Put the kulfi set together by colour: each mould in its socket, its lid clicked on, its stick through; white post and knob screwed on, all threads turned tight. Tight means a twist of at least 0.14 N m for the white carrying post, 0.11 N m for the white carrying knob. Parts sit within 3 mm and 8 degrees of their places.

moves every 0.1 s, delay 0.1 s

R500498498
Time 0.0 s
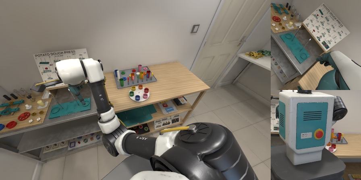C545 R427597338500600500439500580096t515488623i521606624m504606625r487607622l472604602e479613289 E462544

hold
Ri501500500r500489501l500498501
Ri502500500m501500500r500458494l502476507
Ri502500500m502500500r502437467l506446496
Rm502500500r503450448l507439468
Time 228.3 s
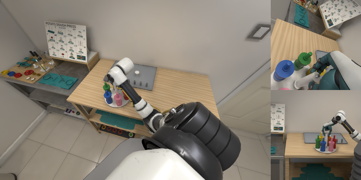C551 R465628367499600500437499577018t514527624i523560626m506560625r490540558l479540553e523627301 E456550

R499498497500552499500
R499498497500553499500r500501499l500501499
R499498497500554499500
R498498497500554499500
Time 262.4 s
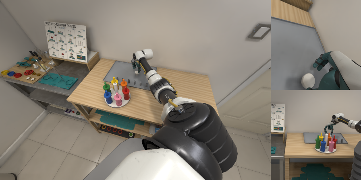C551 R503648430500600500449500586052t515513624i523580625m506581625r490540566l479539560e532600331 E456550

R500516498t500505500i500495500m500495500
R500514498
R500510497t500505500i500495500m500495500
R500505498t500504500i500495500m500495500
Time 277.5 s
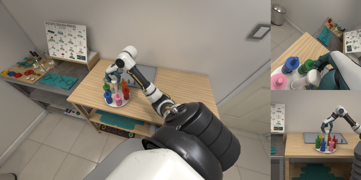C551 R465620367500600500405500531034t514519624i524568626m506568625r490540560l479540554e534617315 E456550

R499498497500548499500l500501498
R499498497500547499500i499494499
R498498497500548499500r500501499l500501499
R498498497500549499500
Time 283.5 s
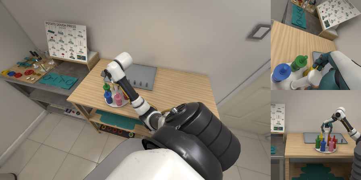C551 R465620367501600501426500567046t515516624i524578626m506578625r491540565l479539559e518625304 E456550

R500498498498449501500
R500498498499445501500
R499497499499443501500t500505500i500495500m500495500
R499498500499442501500
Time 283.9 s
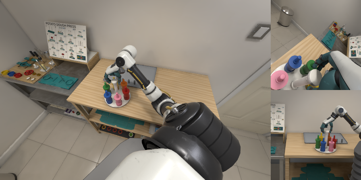C551 R465620366501600501400501503046t515516624i524577626m506577625r491540566l479539559e534615318 E456550

R499497500499449501500i500495500m500495500
R499497499499468501500t500499500i500495500m500495500
R499497499500486500500i500494500m500495500
R500498499500496500500i500494500m500495500
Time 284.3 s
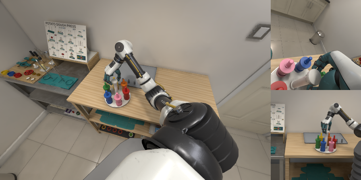C551 R465620366500600500415500448037t515518624i524570626m506570625r491540566l479539559e526608325 E456550

Ri500499500m500495500
Rm500495500
Rt500504500i500496499m500499499
R501499499500502500500t500509499i499493498m500498498r499500498l500500498
R501499499500518499500t500511498i499492498m500496498r500500497l501500497
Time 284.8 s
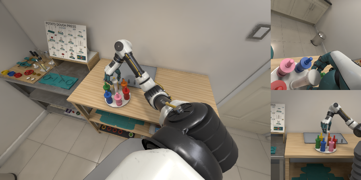C551 R465620367499600500416499446035t515517624i524569626m506567626r491540566l479539559e525608326 E456550

R501499498500539499500t500509499r500500497
R500498498500553500500t501509499r500500497l501501497
R500498498501558501500t502510498i499492498m500494498r500500497
R500498498501556501500t503511498r500500497l500500498
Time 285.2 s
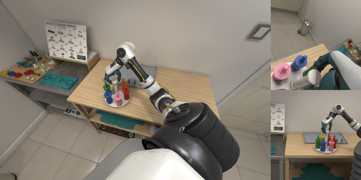C551 R465620367500600500401500486034t513519624i524568625m506568625r490540562l479539556e534611322 E456550

R499498498500554500500r500500497l500500498
R499498498500551500500l500500498
R499498497500550500500t504511498r500501498l500501498
R499498497501550499500
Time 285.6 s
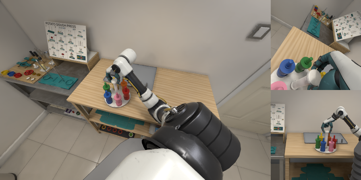C551 R465620367499600500417500556033t513519624i524568625m506567625r490540559l479540553e528622310 E456550

R499498497500550499500
R498498497500549499500r499501499l500501499
R498498497500551499500
R498498497500555499500
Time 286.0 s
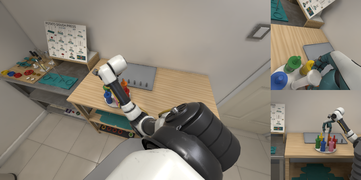C551 R465620367499600500469500595033t514519624i524568625m506567625r490541557l479541552e504626295 E456550

R497498496500558499500t505511498r500501499
R497498497500558499500t504510499i499493499
R496498497500544499500t502504499i499497499m500497499
R496498498500524500500t500499500i500500499m500499500r500499500
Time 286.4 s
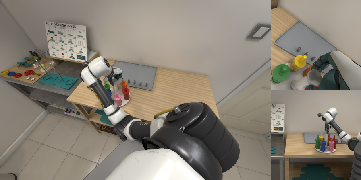C551 R466620367500600500543500590033t514520624i524568626m506568625r490542556l478541551e487621291 E456550

R497499498500493500500t500497500i500502500m500502500
R498499497499465500500t500494500i500504500m500503499
R499499497499447500500t500494500i500509500m500507499r500500503l500499502
R500498498500442500500t501499501i500507500m500507500r500499504l501497503
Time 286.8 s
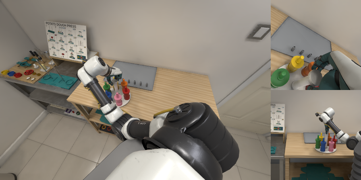C551 R465620367500600500543500590039t514517624i524571626m506572625r490541557l478541551e488620291 E456550

R500498499501444500500i500504500m500506500l500498505
R500498499501446500500m500501500r500499505
R499498498500448500500r500500504l501500503
R500498498500450500500r500500504l501500502
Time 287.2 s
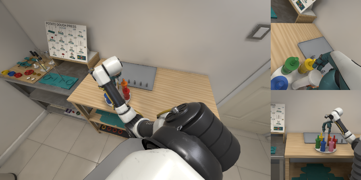C550 R465620367500600501470500595048t515515625i524578625m506579625r490540561l478539556e503626295 E456550

R499498498499451501500
R500498498499451501500r500500502l500500502
R500498498499449501500
R500499498499447500500
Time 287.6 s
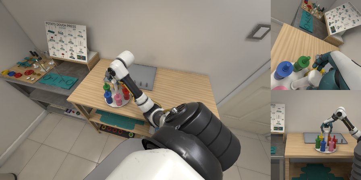C551 R465620367501600501417500556047t515516625i524578625m506578625r490540565l479539558e527622309 E456550

R499498499499444500500t500503499i500497500m500498500
R499498500499443501500t500506499i500495500m500495500
R499497500499442501500t500505500i500495500
R499497499499456501500t500499500i500495500m500496500
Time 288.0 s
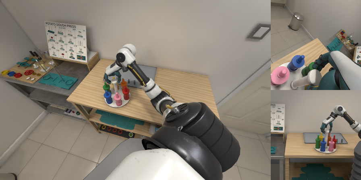C551 R465620366501600501400501495044t515517624i524576625m506577625r490540566l479539559e533612322 E456550

R499497499499475501500i500495500m500496500
R500498499499491500500i500495500m500496500
Ri500495500m500496500
Ri499500500m500496500
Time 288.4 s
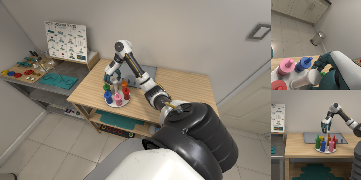C551 R465620367499600500416499446037t515517624i524570626m506570625r490540566l479539559e525608326 E456550

Rm500496500
Rt500501500i500498499m501500500
Rt500506499i500495499m500499499r500500499
R500499499500501500500t501510499i500493499m500497499r500500497l500500498
R500499498500516500500t501509499l501500497
R501499498501537499500i499493499m500496499r500500497
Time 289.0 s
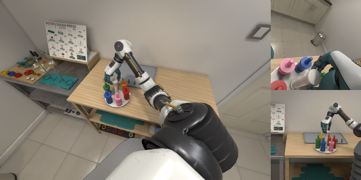C551 R465620367500600500416499446035t515518624i524569625m506568625r490540566l479539559e525608326 E456550

R501499498501553499500r500500497l501501497
R501499498500558500500t502510499m500496499r500500497
R500499498500557501500i499492498m500495498r500500497l500500498
R499499498501554501500t503511498r500500497l500500498
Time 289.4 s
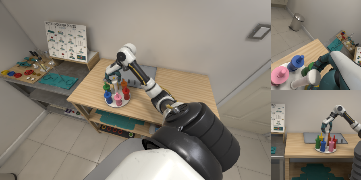C551 R465620367500600500400500503034t514519624i524568626m506568625r490540561l479540555e535613320 E456550

R499498497501552500500l500500498
R499498497500550500500r500501498l500501498
R499498497500550500500
R499498497500549499500
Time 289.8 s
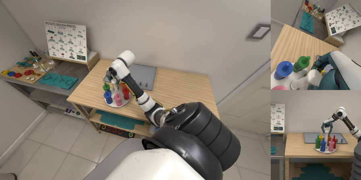C551 R465620367499600500426499567033t513519624i524568626m506567625r490540558l479540553e523624306 E456550

R499498497500549499500t505512498r499501499l500501499
R498499497500551499500
R498498497500555499500
R497498497500557499500r500501499l500501499
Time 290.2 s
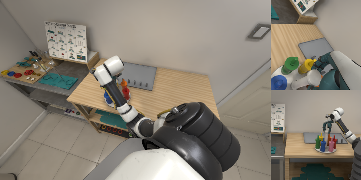C551 R465620367499600500484500599033t513519624i524568626m506568625r490541557l478541551e500625293 E456550

R497498497500558499500t505510499
R497498497500547499500t502505499i499496499m500497499
R497499498500527499500t500499500i500499500m500499500r500499501l500499501
R497499498500497500500t500497500i500502500m500502500
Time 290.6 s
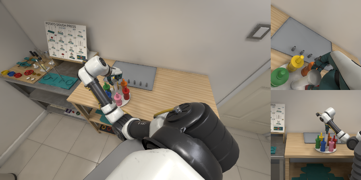C551 R466620367500600500554500584033t513520624i524568626m506569625r490542556l478542551e486619292 E456550

R498499497499468500500t500495500i500504500m500503500
R499499497499449500500t501494500i500510499m500507499r500499502l501499502
R500498498500441500500t501499500i499509499m500507499r500500504l501499504
R500498499501443500500i499505500r500499503l500499503
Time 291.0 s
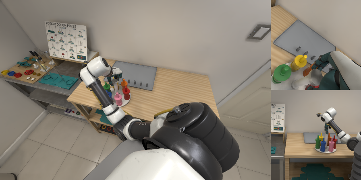C550 R465621367500600499528501596043t513515624i524574626m506574625r490541558l478541552e490622290 E456550

R500498499501446500500i499500500m500501500r500501504l501498503
R500498499500449501500i500498500r500500504l501498503
R500498498500450501500t501500501m500499501
R500498498500450500500r500500502
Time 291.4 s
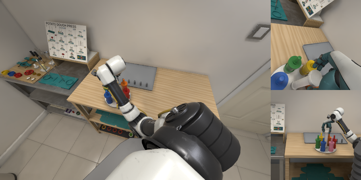C550 R465620367501600501456500590047t514516624i523578625m506578625r490541563l479538557e508626298 E456550

R499498498499450500500r500500502l500501501
R499498498499450501500
R500498498499448501500l500501501
R500498499499445501500t500502500m500498500l500500501
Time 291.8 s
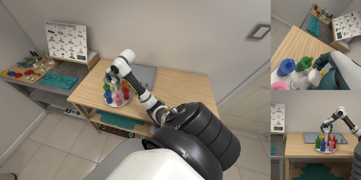C551 R465620367501600501409501542046t515516625i524577625m506578626r490540565l479539558e530620312 E456550

R500497500499443501500t500506500i500495501m500495500
R499498500499442501500i500495501m500495500
R499497499499455501500t500505500i500495500m500494500
R498497499499473500500t500499500i500493500m500494500
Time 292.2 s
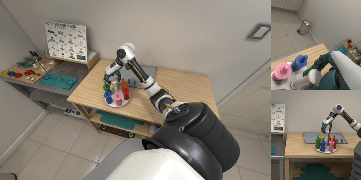C551 R465621366500600501405500468039t515520625i524574626m506574626r490540566l479539559e530610323 E456550

Rt499500499i500493499m500494499
R500498499500498500500i500493499m500494499
R501498499500500500500i500500499m500495500
R501498499t500507499i499497499m500499499
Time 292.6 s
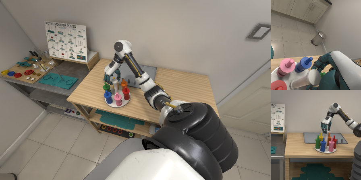C551 R465620366500600500416500446036t516517625i524568626m506568625r490540566l479539559e525608325 E456550

Rt500511499i499495499m500498499r500500498l500501498
R501499499500505500500i499494499m500497498r500500497l501500497
R500499499500524500500l501501497
R500499498500544500500i499493499m500495499r500500497l501501498
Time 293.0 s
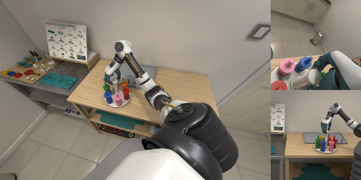C551 R465620367500600500413500450034t515520624i524569626m506568625r490540564l479539557e526608325 E456550

R500498498500555500500t501509499r500500497l501501498
R500498498500556500500t502511498m500495498l500500498
R499499498500556500500t503512498i499492498m500494498r500500497l500500498
R499499498501554500500l500500498
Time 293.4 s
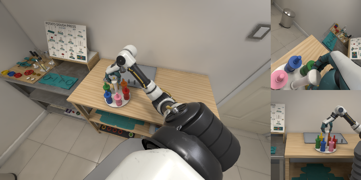C551 R465620367500600500402500519033t514520624i524568626m507568625r490540561l479540554e535614319 E456550

R499498498501552500500t504512498r500501497l500501498
R499498498500550500500l500501498
R499498497500549500500
R499498497500550499500m499494498r499501498l500501499
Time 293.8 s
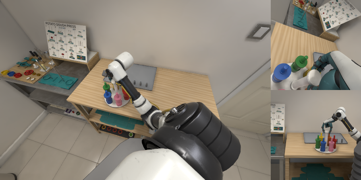C551 R465620367499600500436499577033t514519625i524568626m507568625r490541557l479541552e520624305 E456550

R498498497500551499500
R498499497500554499500
R498499497500556499500
R498498497500557499500
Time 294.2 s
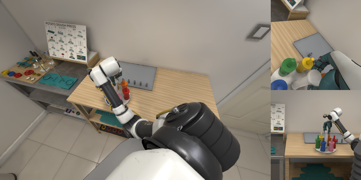C551 R465620367499600500501500600033t514520624i524568626m506568625r490542556l478542551e498625292 E456550

R497498497500552499500t503508499i499495499m500496499r500501500
R497498497500535499500t501502500i500499500m500499500r500501500
R497499498500510499500t500498500i500501500m500501500r500499500
R497499498500479500500t500496500i500503500m500503500r500499500
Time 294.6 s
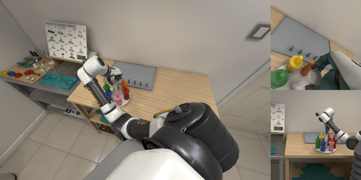C551 R466620367500600500556499583035t514520624i524570626m506570626r490543556l478542551e486619291 E456550

R498499498499456500500t500493500i500508499m500507499r500499501l500500501
R500498498500445500500t501496500i500509499m500507499r500500503l501498503
R501498498500444500500t501499500i500505500m501506499r500499504l500499503
R500498498500446500500t501502500i500501500m501502500r500499507l501498505
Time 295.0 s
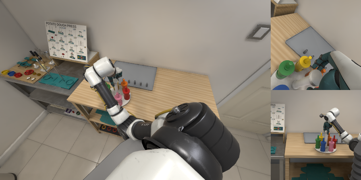C550 R465621367500600500512500599047t514514624i524577625m506576625r490541558l478541552e493623291 E456550

R500498499500448501500m501499500r500499505l500499503
R500498499500450501500r500500504l500500503
R500498498500451501500m500499500r500500502l500500502
R500498498500451500500r500500502
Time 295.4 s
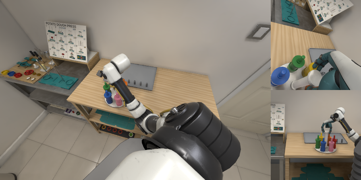C550 R465621367501600500438500578046t515516624i524578625m507577625r490540564l478540557e513626300 E456550

R500498498499451500500
R499498498499450501500l501500501
R499498499499447501500
R500498499499445501500t500505500i500495500m500495500
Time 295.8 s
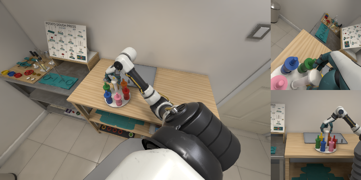C551 R465621366501600501402501522046t515516624i524578625m507577625r490540566l479539559e533618315 E456550

R500498500499443501500
R499497499499449501500t500505500i500495500m500495500
R499497499499466501500t500499500i500495500m500495500
R499498499499484500500t500499500i500495500m500495500
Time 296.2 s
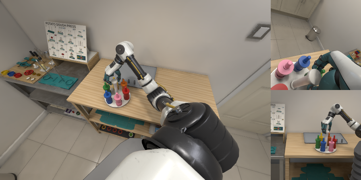C551 R465620366500600500412500453038t515519625i524572625m506572625r490540566l479539559e528609324 E456550

Ri500495500m500495500
Ri500501500m500495500
Rt500503500i500499500m500499500
Rt500508499i500497499m500498499r500500499
Rt500511498i499495499m500497498r500500497l500500497
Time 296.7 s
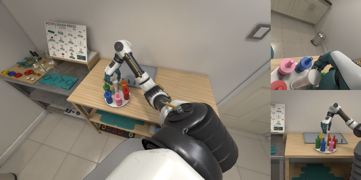C551 R465620367500600500416499446036t516518625i524570626m507568626r490540566l479539559e525608326 E456550

Rt500509498m500496498
R500498498501504500500t500511498i499494499m499494498r500500497
R500498498501516500500t500515497i499492498m499492497r500500497l501500498
R500498498500528500500l501501498
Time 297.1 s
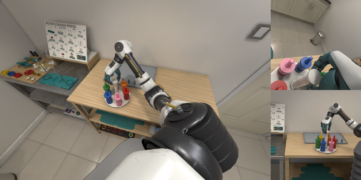C551 R465620366500600500414500449034t515520624i524569625m506568625r490540563l479540556e525608325 E456550

R500498499500534500500t501517497i499491498m500492498r500500497l501501498
R500498499500533500500r500500497l500500498
R500498498501528500500t503519496i499491498m500491497l500500498
R500498498500523500500r500501497l500500498
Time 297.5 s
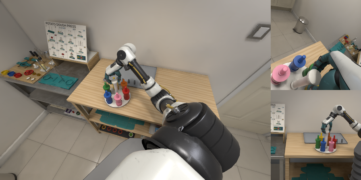C551 R465620367500600500400500490033t514520624i524568625m506568625r490540559l479540553e534611322 E456550

R499498498500520500500t503521495i499490497m500490496l500501498
R499498498500519500500
R500498498501519500500r500501499
R500498498501518500500t504521495l500501500
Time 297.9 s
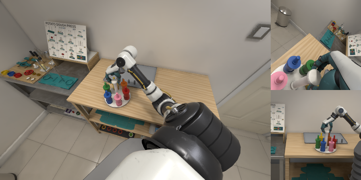C551 R465621367500600500402500518032t514520624i524568625m507567625r490541557l479541551e536615318 E456550

R499498497500518500500r499502499
R499498497500519500500
R499498497500519500500
R499498497500519500500
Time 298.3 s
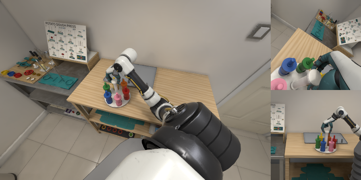C551 R465621367499600500410499543032t514520624i524568625m507567625r490543556l478542551e533619313 E456550

R499498497500519499500
R499498497500519499500
R499498497500519500500
R499498497500519500500
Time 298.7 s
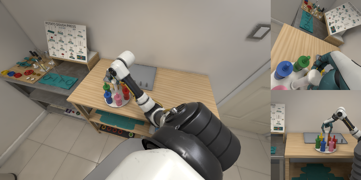C551 R465621367500600500422500562032t514520624i524568625m507568625r490543556l478542551e525623307 E456550

R499498497500518499500
R498498497500518499500t505521495m499489496
R498498497500519499500
R498498497500519500500
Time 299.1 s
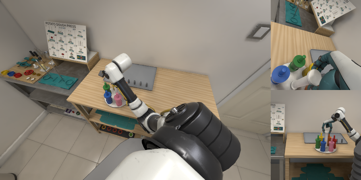C551 R465621367500600500440500580032t514520624i524568625m506568625r490543556l478542551e515626301 E456550

R498498497500519500500
R498498497500516500500
R498498497500510499500t507521495i498489497
hold
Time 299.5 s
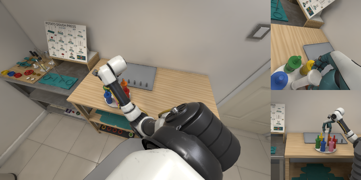C551 R465621367499600501464499593032t513521624i524568625m506568625r490543556l478542551e506626296 E456550

hold
R498498497500508500500
R498498497500514500500
R497498497500512500500
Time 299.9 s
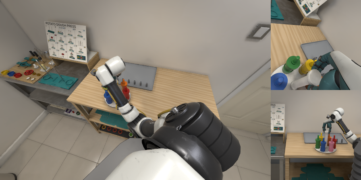C551 R465621367500600501471499596032t514520624i524568625m506568625r490543556l478542551e504626294 E456550

hold
R498498497t509521495
hold
hold
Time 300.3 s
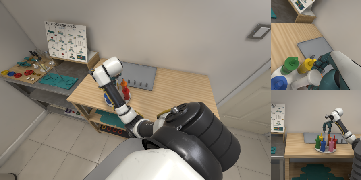C551 R465621367500600501478499598032t513521624i524568625m506568625r490543556l478542551e500626293 E456550

R498498498499506500500
R498498498499511500500
R497498497499510500500t510521495
hold
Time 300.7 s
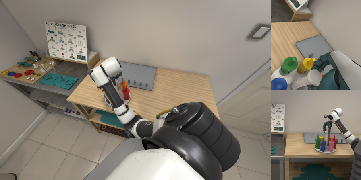C551 R465621367500600500487500599032t513520624i524568625m506568625r490543556l478542551e499625292 E456550

hold
R497498498500500500500
hold
hold
R497497498t506511498i499495499m500494498
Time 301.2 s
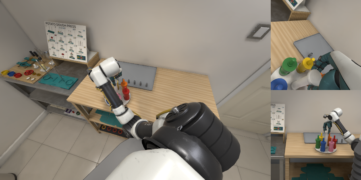C551 R465621367500600501489499599032t513520624i524568625m506568625r490543556l478542551e497625291 E456550

Rt500499500i500499500m500499500
R497496498t500498500i500502500m500502500
R498496498i500501500m500501500
R500495499500498499500t501498500i500503500m500502500
R504494500500496499500t500496500i500506500m500505500
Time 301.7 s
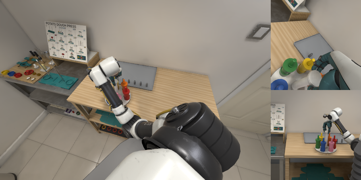C550 R465620367500600500489500599037t513518624i524569625m506570626r490543556l478542551e497625292 E456550

R510491502500493500500t501485500i500518500m500519499r500498503l500500503
R515491505500489500500t501487500i500517500r500498506l501498505
R520490507500486500500t501491500r500499504l501497504
R523490507500483500500r500500502l501498504
